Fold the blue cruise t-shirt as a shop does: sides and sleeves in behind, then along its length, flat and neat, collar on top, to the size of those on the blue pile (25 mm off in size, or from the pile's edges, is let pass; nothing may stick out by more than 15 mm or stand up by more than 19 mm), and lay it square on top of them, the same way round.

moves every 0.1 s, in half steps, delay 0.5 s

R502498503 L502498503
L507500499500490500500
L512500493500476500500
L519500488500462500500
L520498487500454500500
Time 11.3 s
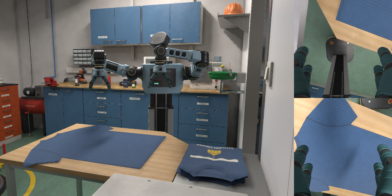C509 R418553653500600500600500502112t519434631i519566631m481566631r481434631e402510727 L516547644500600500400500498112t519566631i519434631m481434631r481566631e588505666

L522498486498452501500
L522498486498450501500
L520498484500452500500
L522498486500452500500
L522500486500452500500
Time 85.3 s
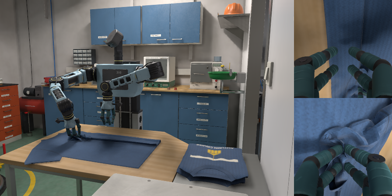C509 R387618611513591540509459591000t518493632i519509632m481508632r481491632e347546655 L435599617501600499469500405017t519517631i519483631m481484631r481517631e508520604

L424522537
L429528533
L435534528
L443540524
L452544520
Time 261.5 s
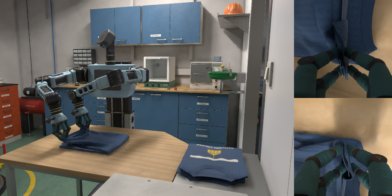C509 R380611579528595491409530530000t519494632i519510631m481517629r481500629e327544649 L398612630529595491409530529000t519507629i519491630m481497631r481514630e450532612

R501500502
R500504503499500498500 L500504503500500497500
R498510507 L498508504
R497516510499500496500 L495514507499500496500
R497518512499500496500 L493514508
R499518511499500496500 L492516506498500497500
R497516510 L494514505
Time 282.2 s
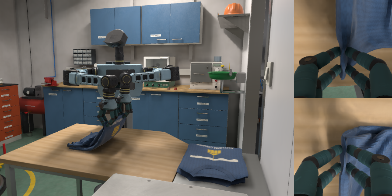C509 R445587561493600502405493530003t519493631i519512631m481510631r481491631e387530605 L461587609493600502405493531003t518510630i519491631m481491631r481510631e535526636

hold
R502498503 L502500503
hold
hold
L501498502
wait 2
R500488503 L500488503499500498500
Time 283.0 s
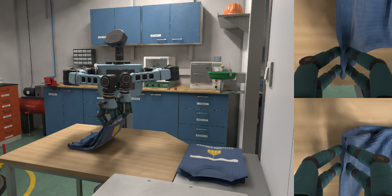C509 R445586561493600502405493530003t519493631i519512631m481510631r481491631e387530605 L461587608493600502405493531003t518510630i519491631m481491631r481510631e535526636

R500476503500500497500 L500476503
R500464503499500496500 L500464503499500496500
R498456504 L500456503499500496500
R498448504498500494500 L500450503498500494500
R498444504498500494500 L500444503498500494500
R500440503498500494500 L498440504498500494500
R497438502498500494500 L498438504498500494500
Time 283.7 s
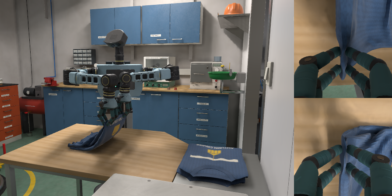C509 R446585561493600502405493530003t519493631i519512631m481510631r481491631e387529605 L461585608494600502405493531003t518510630i519491631m481491631r481510631e535525636

R497434502498502494500 L495436504498500494500
R495434504498500494500 L495436504498500494500
R495434504498500494500 L495434504499500493500
R497434505 L497436505
R497436505499500496500 L495436504499500496500
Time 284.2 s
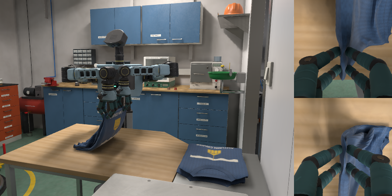C509 R446575561497600501405497530003t519493631i519512630m481510631r481491631e385525606 L461575608497600501405497531003t518510630i519491631m481491631r481510631e534520636

R494440505499500496500 L495440504499500496500
R495444504499500496500 L495444504498500494500e484466505
R494448505499500496500 L494448505
R495454504 L495454504
R497460505 L497460505
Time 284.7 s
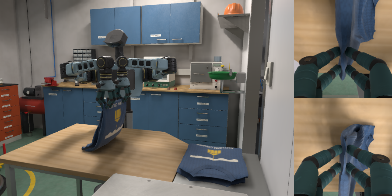C509 R445562562501600499405502531003t519493631i519512630m481510631r481491631e383520607 L460562609501600500405501531003t518510630i519490631m481491631r481510631e530514637

R498472504499500498500 L498474504499500498500
hold
hold
hold
hold
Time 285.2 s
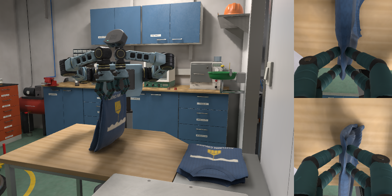C509 R444551562504600499405504531003t519493631i519512630m481510631r481491631e382516607 L459551609504600499405504531003t518510630i519490631m481491631r481510631e527507638

hold
hold
hold
hold
hold
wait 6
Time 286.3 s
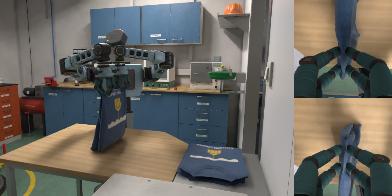C509 R443548562505600498405505531003t519493631i519512630m481510631r481491631e382514608 L459548609505600498405505531003t518510630i519490631m481491631r481510631e526506638

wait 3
R500492503e503488500 L502490503e500494500
R500476503e503472500 L502476503e500478500
R500456503e504454502 L501456504e498460501
R501438504e506446501 L501440504e496448501
R501434504e507444499 L500436503e496444501
R501436504e507444499 L500438503e497446500
R500444503e504448499 L501444502e499448498
R501452502e502450499 L501452502e500450497
R500464503e500458497 L501464502e500458497
hold
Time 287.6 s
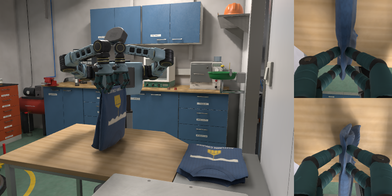C509 R443542562505600498405505531003t519493631i519512630m481510631r481491631e382508608 L459542609505600498405505531003t518510630i519490631m481491631r481510631e526501638

hold
hold
hold
hold
hold
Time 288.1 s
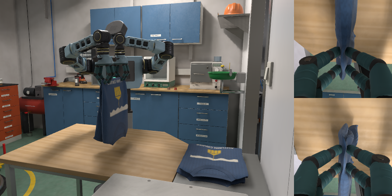C509 R443531562505600498405505531003t519493631i519512630m481510631r481491631e382498608 L459531609505600498405505531003t518510630i519490631m481491631r481510631e526490638

hold
L501498504
hold
hold
hold
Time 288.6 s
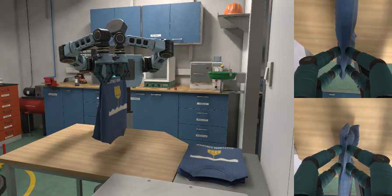C509 R443530562505600498405505531003t519493631i519512630m481510631r481491631e382496608 L459530609505600498405505531003t518510630i519490631m481491631r481510631e526488638

hold
hold
hold
hold
hold
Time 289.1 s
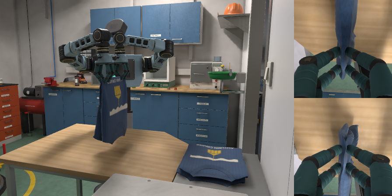C509 R443530562505600498405505531003t519493631i519512630m481510631r481491631e382496608 L459530609505600498405505531003t518510630i519490631m481491631r481510631e526488638

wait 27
L501498504500502500500
R500498503500506497500 L504498502499506496500
R498498504499510496500 L508496501498510494500
R494496505497514492500 L513496500497512492500
R493496508497514492500 L517494499497514492500e502486506
R493494508497516490500 L519494498495516491500e503480510
R495494509497516490500 L522494498497516490500i500526485e501476512
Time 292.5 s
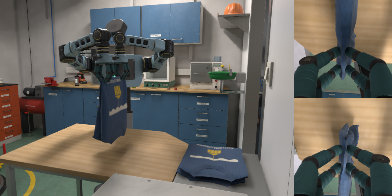C509 R443530562505600498405505531003t519493631i519512630m481510631r481491631e382496608 L459530609505600498405505531003t518510630i519490631m481491631r481510631e526488638

R493494511496518488500 L523496497496518488500e503482510
R493494511494520489500 L523496497496520488500
R491496512494520489500 L523496494494522489500
R494496512494522489500 L526494495494522489500
R493496513494522489500 L528494493491522489500e511486511
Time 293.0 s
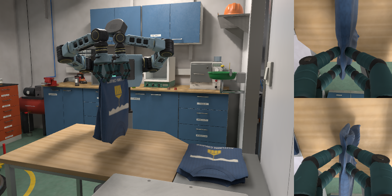C509 R442530562509600496408510538003t518493631i519512630m481510631r481491631e378497609 L461530608509600496408510538003t518509630i519490631m481491631r481510631e527487639

R494494515493524488500 L528494493491522489500e511476517
R495494517493524488500 L528494493490524487500e511476517
R494494518493524488500 L529494492491524489500e512484516
R494494518491526489500 L528494491490526487500
R496496518491526489500 L530496489491526489500
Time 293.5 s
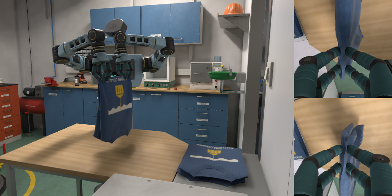C509 R441529564516598491415518550003t518493631i519512630m481510631r481491631e372498610 L466529607516598491415518550003t519509630i519490631m481491631r481510631e528484641

R498496520489526489500 L530496489490528487500
R499496521489526489500 L531496488489528489500
R499494524490528490500 L531496488489528489500
R499494524490528490500 L531496488490526490500
R500496526490528490500 L530496489490526490500
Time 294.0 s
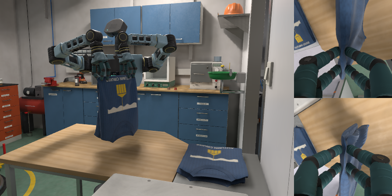C509 R440528566521596482427528562003t518493631i519512630m481510631r481491631e365498612 L472528604521596482427528562003t519509630i519490631m481491631r481510631e531480644

R501498524488528491500 L529496488488528491500
R503498526488526491500 L527496486487528493500
R504496525488526491500 L527498486487528493500
R504496525488526494500 L527498486487528493500
R505496526488528494500 L527498486487526493500
